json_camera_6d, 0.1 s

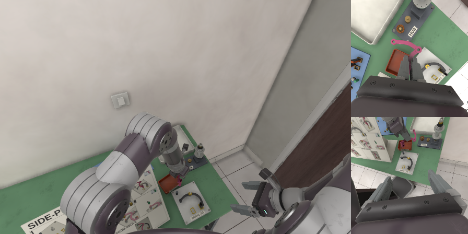R 236 286 613, -55 29 79, 62 -49 61, 94. L 25 269 831, 14 51 85, 79 46 -40, 10. Base. Camera 889, 0 -72 -70
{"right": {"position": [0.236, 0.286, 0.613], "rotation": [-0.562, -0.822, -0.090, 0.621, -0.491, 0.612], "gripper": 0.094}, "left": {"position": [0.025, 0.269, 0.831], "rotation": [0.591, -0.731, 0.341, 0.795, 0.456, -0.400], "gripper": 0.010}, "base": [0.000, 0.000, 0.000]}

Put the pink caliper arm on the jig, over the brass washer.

{"right": {"position": [0.237, 0.286, 0.613], "rotation": [-0.562, -0.822, -0.091, 0.621, -0.492, 0.611], "gripper": 0.094}, "left": {"position": [0.037, 0.290, 0.814], "rotation": [0.461, -0.798, 0.389, 0.880, 0.357, -0.312], "gripper": 0.000}, "base": [0.000, 0.000, 0.000]}
